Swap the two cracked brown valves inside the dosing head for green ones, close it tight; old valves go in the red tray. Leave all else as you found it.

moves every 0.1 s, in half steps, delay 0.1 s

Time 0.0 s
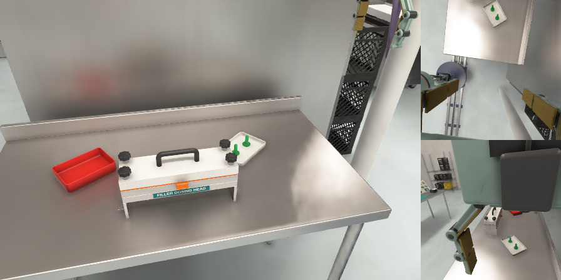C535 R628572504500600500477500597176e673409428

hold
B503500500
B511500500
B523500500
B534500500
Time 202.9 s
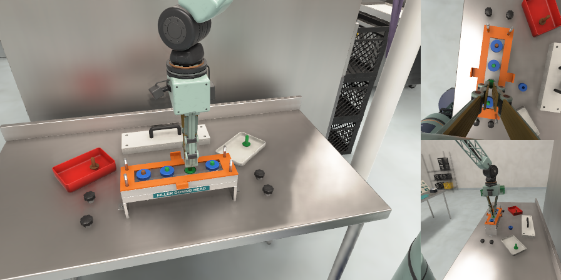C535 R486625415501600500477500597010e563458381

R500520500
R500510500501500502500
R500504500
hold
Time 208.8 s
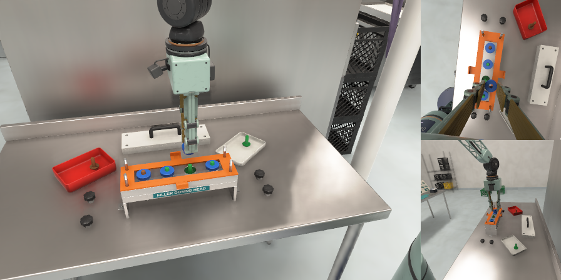C535 R485614419500600502477498597037e568455380

R501532485
R503524495
R500514500
hold
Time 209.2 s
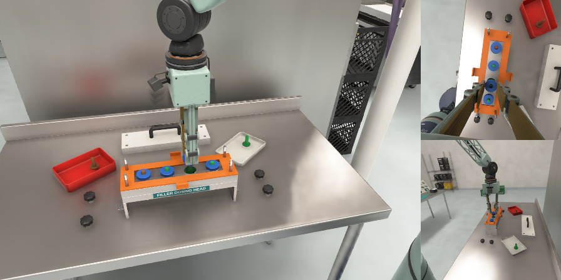C535 R485620415500600500477500597037e566456380

hold
hold
R500510500
R500522500
R500528500
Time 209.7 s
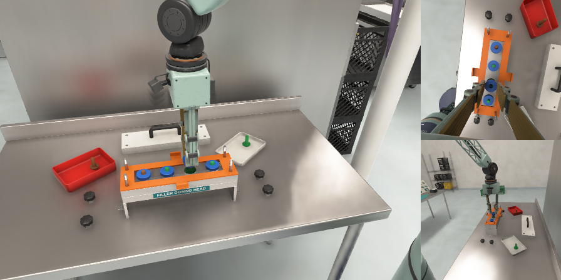C535 R485621415500600500477500597037e565457380

R500526500
R500526500
R500524500
R502514499
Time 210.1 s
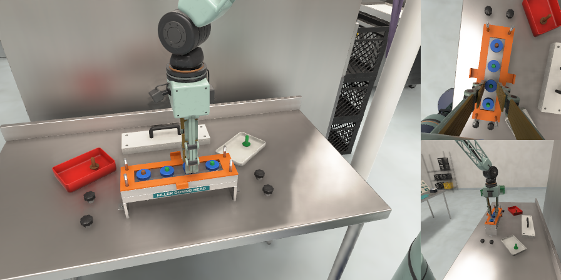C535 R485627415500600500477500597037e562459382

R502504499
hold
hold
R500500500500500500513
hold
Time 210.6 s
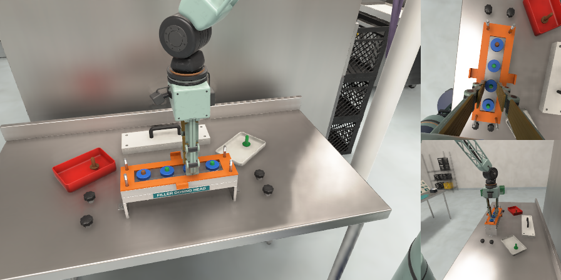C535 R485628415500600500477500597037e561459382

hold
hold
R498490501
R498472501
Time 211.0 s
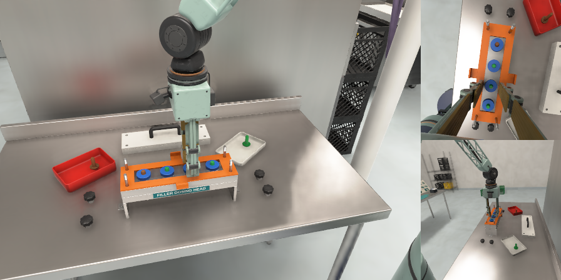C535 R486628415500600500477500597050e561459382

R493458498
R484454495
R461460490
R434464484
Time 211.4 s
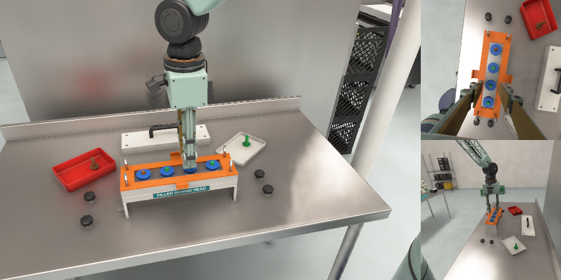C535 R483620415500600500477500597050e564457380

R413474480
R402486478
R406502478
R420518480
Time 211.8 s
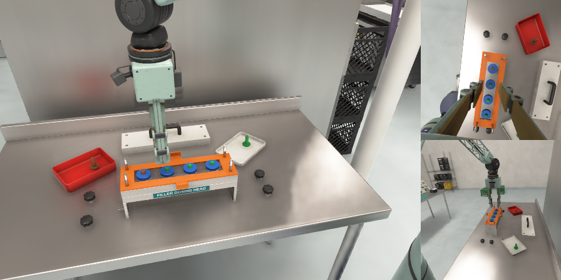C535 R465614411501600500477500597050e556461378

R445530487
R470542493
R489544497
R498540501
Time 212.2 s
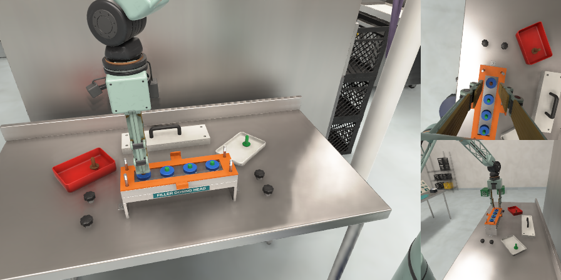C535 R455621408501600500477500597050e546468378

R500532500
R500526500
R500518500
hold
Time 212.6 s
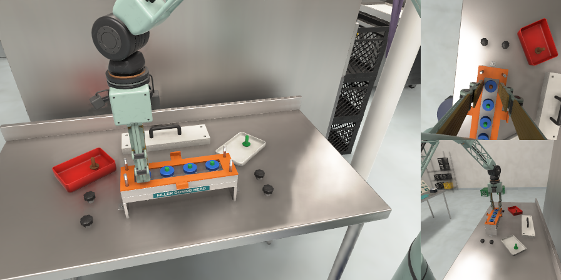C535 R455628408500600500477500597050e543471379

hold
R502498499500500500460
R500500500500500500460
R500500500500500500460
hold
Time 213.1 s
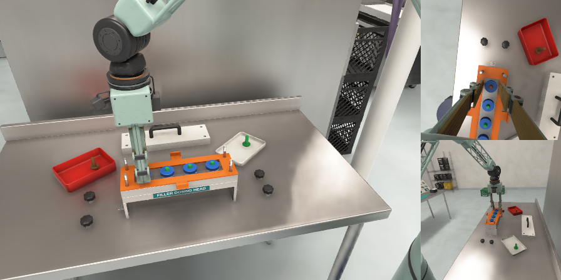C535 R455628408500600500477500597050e543471379

R500500500500500500460
hold
hold
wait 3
R500480500
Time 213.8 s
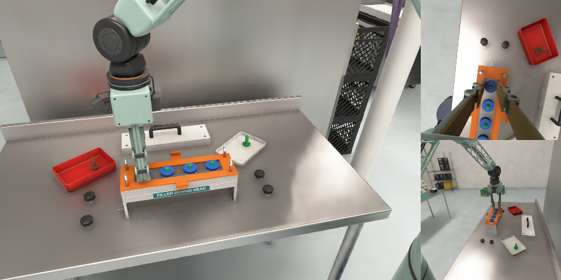C535 R455628408500600500477500597037e543471379

R500458500
R501442502
R498446507
R496456525
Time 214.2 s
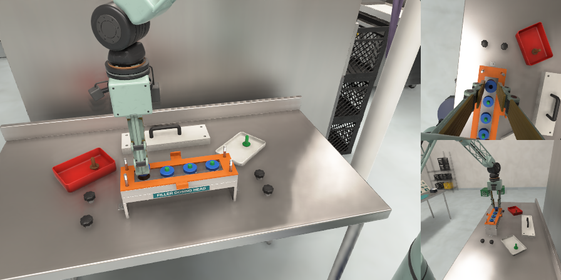C535 R455621408500600500477500597037e546468378

R490472546
R485500570
R480524587
R480546593
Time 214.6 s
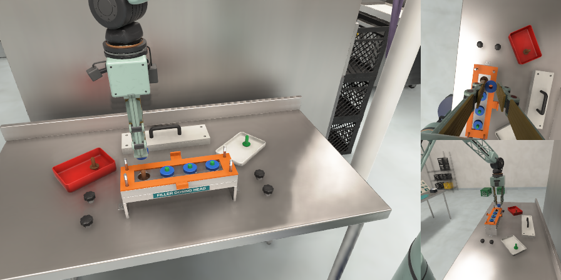C535 R453614417500600500477501597037e547468382

R481560589
R483572577
R486584566
R489592550
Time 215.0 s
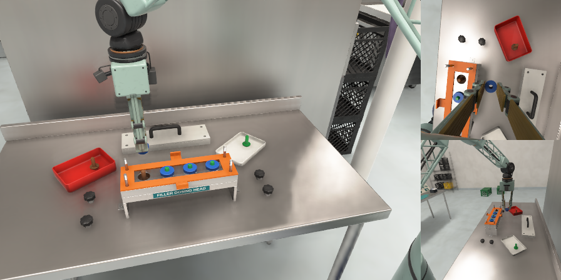C535 R449626435501600498477502597037e539479394

R493590536
R497576518
R500558506
R500538500
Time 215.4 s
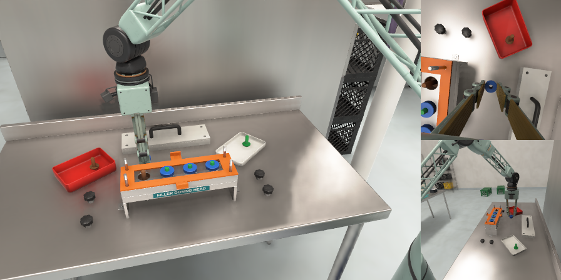C535 R447644444501600499477502597037e532490402

R500526500
R499514498
hold
hold
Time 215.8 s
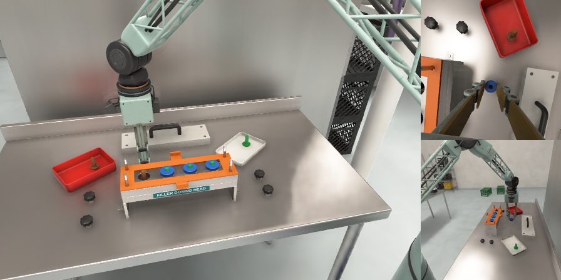C535 R447650444500600500477500597037e530492402

R500502500
R500502500500500500513
hold
hold
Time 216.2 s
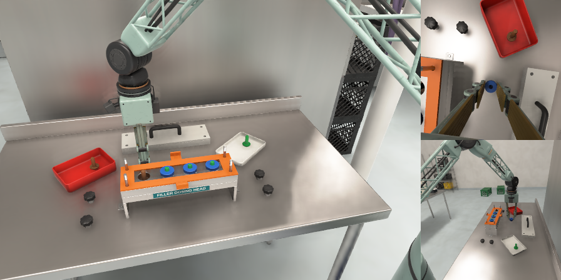C535 R447650444500600500477500597040e530492402

hold
R500496500
R500480500
R499458498500500500480
